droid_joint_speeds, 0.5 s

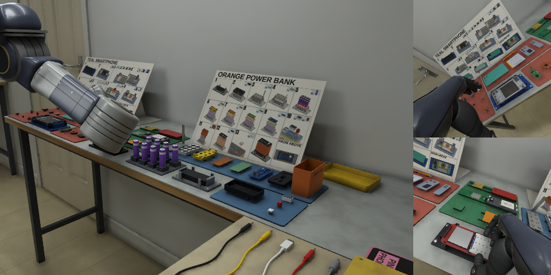R joints 76 65 -117 130 26 -53 79, 376 -116 20, 0 40 -92, 100 0 0, 23, tips 17 20 107, 17 72 108, 6 44 64, -10 43 57, -22 41 52. L joints -76 -66 146 125 93 -112 8, 268 392 236, 0 0 -100, -100 0 0, 96, tips 15 12 123, 21 -106 124, 4 -106 125, -13 -107 122, -28 -104 102. Torso joints 526. Base. Camera -256 -1059 385, 74 61 -29, 64 -76 3

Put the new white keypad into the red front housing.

[0.00, 0.00, 0.00, 0.00, 0.00, 0.00, 0.00, 0.70, -0.004, -0.012, 0.001, 0.000, 0.013, 0.001, 0.000, 0.000, 0.000, 0.000, 0.000, 0.000, 0.000, 0.000, 0.000, 0.00, 0.00, 0.00, 0.00, 0.00, 0.00, 0.00, 0.00, 0.000, 0.000, 0.000, 0.000, 0.000, 0.000, 0.000, 0.000, 0.000, 0.000, 0.000, 0.000, 0.000, 0.000, 0.000, 0.000, 0.000, 0.000, 0.000]
